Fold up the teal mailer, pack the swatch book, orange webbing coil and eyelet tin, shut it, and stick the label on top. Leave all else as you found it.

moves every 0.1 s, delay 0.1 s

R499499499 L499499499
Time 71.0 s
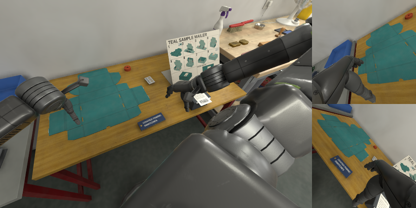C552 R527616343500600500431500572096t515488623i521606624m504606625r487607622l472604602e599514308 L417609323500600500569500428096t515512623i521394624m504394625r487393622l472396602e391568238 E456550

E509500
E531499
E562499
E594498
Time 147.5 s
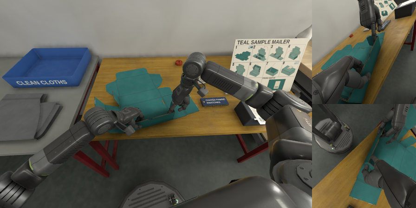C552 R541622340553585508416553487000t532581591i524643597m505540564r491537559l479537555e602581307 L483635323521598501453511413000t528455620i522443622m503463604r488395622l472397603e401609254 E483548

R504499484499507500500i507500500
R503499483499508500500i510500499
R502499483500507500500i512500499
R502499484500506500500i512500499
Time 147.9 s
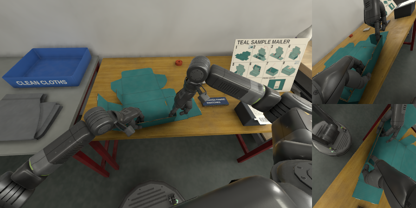C552 R543623334553585502415553498000t532581591i528643597m505540564r491537559l479537555e605581303 L483635323521598500452511413000t529457620i523444621m503462603r488395622l472397603e401609254 E483548

R501499489 Li498513494
R500499495499500501500i506501499
Ri501501498
Ri497501498 Li499511494
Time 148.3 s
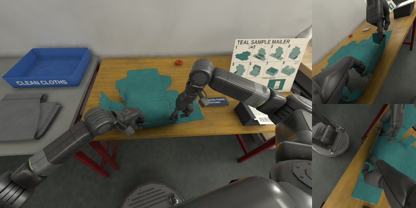C552 R543623331553585500415553502000t532581591i531643597m505540564r491537559l479537555e607580302 L483635323520598500451511413000t530457620i522445621m503461603r488395622l472397603e401609254 E483548

R498498500i494501498
R497493507i493501499
R497486514
R498473513i500499501
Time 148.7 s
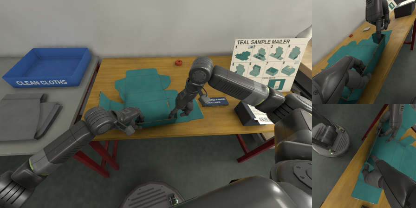C552 R543620334553585500415553500000t532581591i522645595m505540564r491537559l479537555e605580304 L483635324520598501452510413000t530457620i524445621m503461603r488395622l472397603e401609254 E483548

R500463511i504499501
R509469521502500503500i504499501 L499502499
R519483534503499507500 L499503499
R526496542504499509500
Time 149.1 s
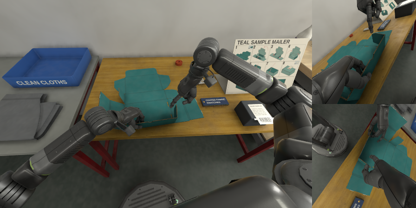C552 R548608347547588503411547501000t532581591i526643596m505540564r491537559l479537555e606575306 L483635324520598501452511413000t530457620i524444621m503461603r488395622l472397603e402609254 E483548

R527503545504499510500
R526506546505499510500
R524507547505499510500
R522510547505500509500 L499503498
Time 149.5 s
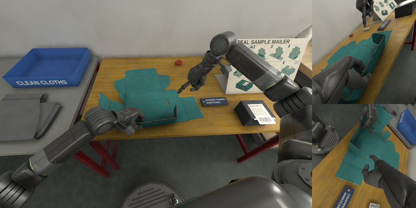C552 R558611364534594508406534502000t532581591i527643596m505540564r491537559l479537555e608575304 L483635324520598501452511413000t530457620i524444621m503461603r488395622l472397603e401609254 E483548

R519513547506500509500
R517515547507500509500
R516515544506501509500
R509509528
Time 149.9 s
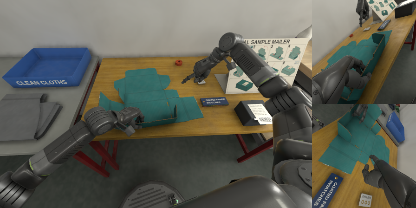C552 R566618385521597515402520505000t532581591i527643596m505540564r491537559l479537555e602577308 L483635324520598501453511413000t530457620i524444621m503461603r488395622l472397603e401609254 E483548

R501502509502500501500
hold
hold
hold
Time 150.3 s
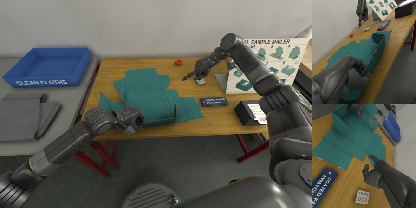C552 R566619387520597516402519506000t532581591i527643596m505540564r491537559l479537555e600578309 L483635324520598501453511413000t530457620i524444621m503461603r488395622l472397603e401609254 E483548

hold
hold
R499498499
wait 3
R501513509500497500500 L499505499
R503527518500494500500 L499507499
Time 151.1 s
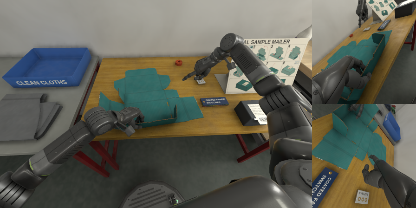C552 R567622390519597517402519503000t532581591i527643596m505540564r491537559l479537555e599578310 L483635324520598501453511413000t530457620i524444621m503461603r488395622l472397603e401609254 E483548

R501534515 L499507500496500499500
R500532507501498500500 L499507501492500499500
R500531501 L499507502491499499500e502494509
R499528500 L499504502491499499500e502494509
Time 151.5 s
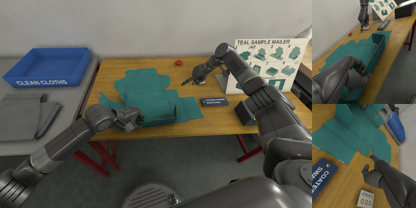C552 R567635393518597518402519500000t532581591i527643596m505540564r491537559l479537555e592582313 L483636325522597494452505412000t531457620i524445621m503462603r488395622l472397603e402607257 E483548

R494523499 L499489501
R490518498 L499471501
R484508496 L499457502
R481501495e499501500 L498456502
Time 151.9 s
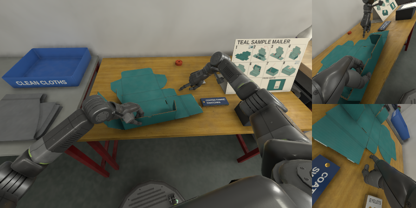C552 R562643392518597518402519500000t532581591i527643596m505540564r491537559l479537555e590586312 L482623325522597489453501412000t531454619i524443621m502463603r488395622l472397603e401603261 E483548

R480498495 L498459504m498505495
R481498495 L499466504m498505494
R488499497t499499498 L500493500m498506493
R495499498t499497500 L500521496t491475485m498505494
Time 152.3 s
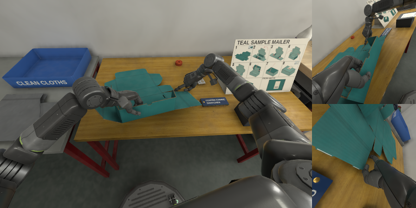C552 R556643391519597518402519500000t531581590i527643596m505540564r491537559l479537555e589586312 L482614327522597489453501412000t531454619i524443621m502465601r488395622l472397603e402598266 E483548

R499498498t499495502 L500534494m498505494
R499497498t500495501 L500534494i497514493m498504494
R497493496499501499500t501497500 L500530495
R493487494499502499500t501501496 L500526497499499500500
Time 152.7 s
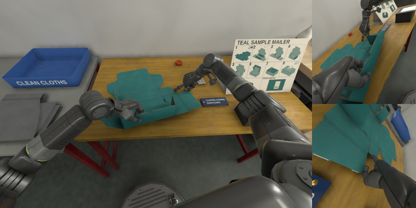C552 R555642390519597517402520501000t531576591i526642598m505540564r491537559l479537555e590586312 L483630325522597489453501412000t531454619i524443621m501467597r488395622l472397603e402604260 E483548

R490480490498505498500t501505496 L499524498m499503496
R487477486496508496500t500505498i502501499 L500521498m499503495
R483477484495510495500t500504500i504501499 L500514498m499503495
R480480483495510495500t500502502i507502498
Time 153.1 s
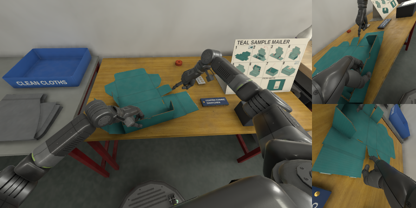C552 R551633385527596509404525513000t531581589i523637603m505540564r491537559l479537555e593584312 L482636325523597490454502411000t531454619i524443621m500471591r488395622l472397603e402607258 E483548

R475486482494510495500i511505495
R473491483493510495500t500500502i512507491
R474493484493511496500i506508489
R474497485494510496500i498508490
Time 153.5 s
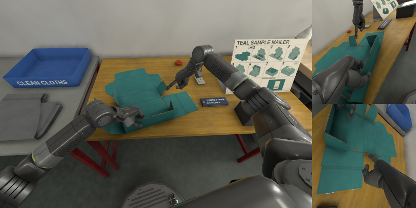C552 R542629378533594496408532523000t532581591i536645594m505540564r491537559l479537555e590583314 L483636325523597490454502411000t531454619i524443621m499471590r488395622l472397603e403607258 E483548

R474504486495508497500i489505493
R476510489496507497500i488500501
R480515493i487494508
R486515497i491492509
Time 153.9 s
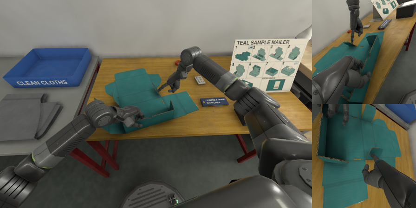C552 R531634373536593488412538530000t532581591i519645594m505540564r491537559l479537555e585586315 L483636325523597490454502411000t531454619i524443621m499471590r488395622l472397603e403607258 E483548

R502499501500499500500i497489512
R517480505501497501500i508490510
R527474512504494503500i511494507
R531479515505491504500i509503497
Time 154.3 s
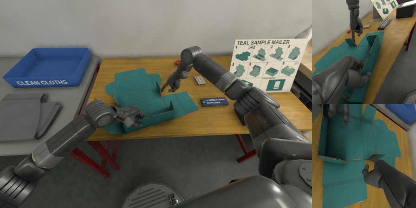C552 R537628376534594492410535527000t532581591i525635605m505540564r491537559l479537555e588584315 L483636325523597490454502411000t531454619i524443621m499471590r488395622l472397603e403607257 E483548

R534482518506489504500i503507493
R533485518507488504500i500507492e516488496
R520491512504493503500
Ri499502498
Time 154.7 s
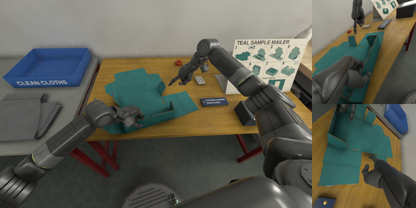C552 R549623383529596504405528516000t531581591i528642597m505540564r491537559l479537555e593580313 L483636325523597490454502411000t531454619i524443621m499471590r488395622l472397603e402607257 E483548

R500499500
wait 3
R500500500
R500501500
hold
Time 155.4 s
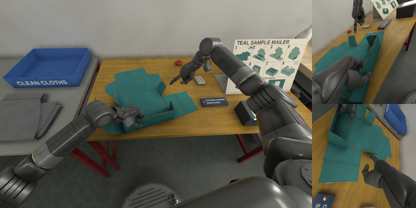C552 R549623383529596504405528516000t531581591i527643597m505540564r491537559l479537555e593580313 L483636325523597490454502411000t531454619i524443621m499471590r488395622l472397603e403607257 E483548

hold
hold
Lm505493511
hold
Lm504492511
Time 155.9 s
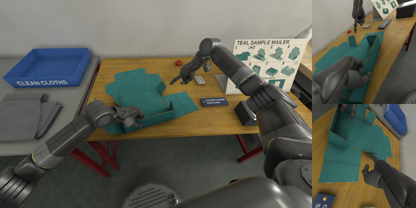C552 R549623383529596504405528516000t531581591i527643597m505540564r491537559l479537555e593580313 L483636325523597490454502411000t532454619i524443621m502469594r488395622l472397603e403607258 E483548

Lm502491511
Lm501490511
Lm500495507
hold
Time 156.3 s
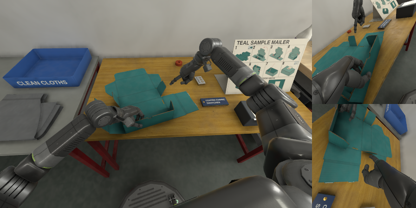C552 R549623383529596504405528516000t531581591i527643597m505540564r491537559l479537555e593580313 L483636325523597490454502411000t532454619i524443621m505456610r488395622l472397603e403607258 E483548

hold
hold
R505491503500492499500
R510483506499485498500
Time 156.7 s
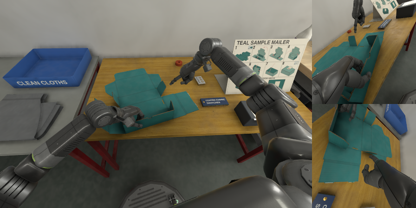C552 R550623383529596504405528515000t531581591i527643597m505540564r491537559l479537555e593579314 L483636325523597490454502411000t532454619i524443621m505457611r488395622l472397603e403607257 E483548

R511479506499482498500
R509480501499483497500
R500481487498487494500
R490483471497490492500
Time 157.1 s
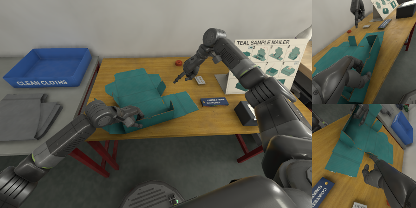C552 R554614384531594510406532491000t531581591i527643597m505540564r491537559l479537555e591574316 L483636325523597490454502411000t532454619i524443621m505457611r488395622l472397603e403607257 E483548

R482486461497494490500
R478490457497497490500
R476493456499498491500
R476496455500498492500
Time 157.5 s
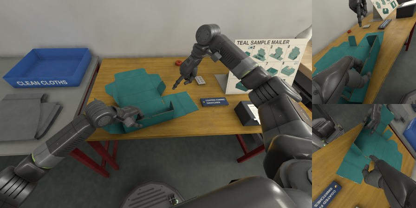C552 R546609367543590511412544481000t531581591i527643597m505540564r491537559l479537555e594575315 L483636325523597490454502411000t532454619i524443621m505457611r488395622l472397603e403607257 E483548

R478504459500497493500
R480512465500497495500
R488523478500499497500 L500504499
R496531491e504509495 L500502499
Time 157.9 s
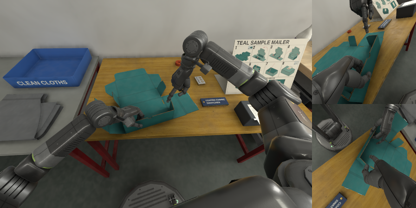C552 R538611352551585514418553478000t531581591i527643597m505540564r491537559l479537555e594579313 L483636325523597490454502411000t532454619i524443621m505457611r488395622l472397603e403607258 E483548

R501529494
R503521492 L500502499
R504511487500502500500
R505503485500504500500
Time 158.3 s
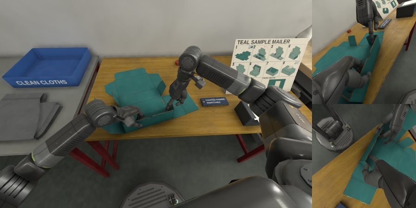C552 R538622348551585513418553479000t531581591i527643597m505540564r491537559l479537555e597581310 L483635325523597490454501411000t531454619i524443621m505457611r488395622l472397603e403607257 E483548

R505499485500506500500
R505499484500507500500
R505499484500508500500i504500500
R504499484500508500500i505500500
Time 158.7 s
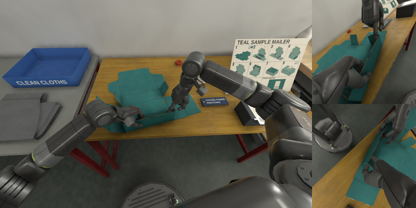C552 R541623341553585508416553487000t531581591i525643597m505540564r491537559l479537555e602581307 L483635325523597490454501411000t531454619i524442621m505457611r488395622l472397603e403607257 E483548

R503499484499507500500i506500499
R503499484499507500500i507500499 L499502499m500506498
R503499483500507500500 Lm500508497
R502499484500507500500 Lm500508499
